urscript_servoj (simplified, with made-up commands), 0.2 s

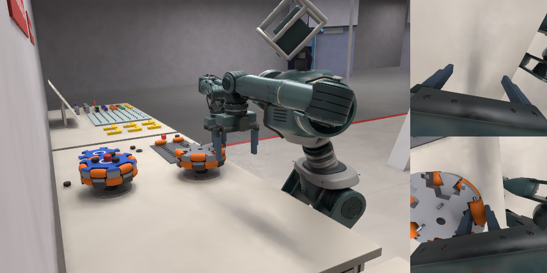R joints 95 44 -91 134 94 -89 -14, 305 -131 95, 0 0 -100, -97 -25 0, 28. L joints 114 61 -97 130 -71 94 -6, 330 219 173, 0 -1 -100, -96 -27 0, 110. Torso joints 358. Base. Camera 587 1139 480, -17 -95 -26, -98 19 -4
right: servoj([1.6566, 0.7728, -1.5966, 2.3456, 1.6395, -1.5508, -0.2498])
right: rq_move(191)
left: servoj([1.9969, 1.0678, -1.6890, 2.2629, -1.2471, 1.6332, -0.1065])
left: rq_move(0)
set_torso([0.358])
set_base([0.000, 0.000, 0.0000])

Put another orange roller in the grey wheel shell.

right: servoj([1.6533, 0.7737, -1.5989, 2.3479, 1.6337, -1.5487, -0.2496])
right: rq_move(255)
set_base([0.000, 0.000, 0.0003])
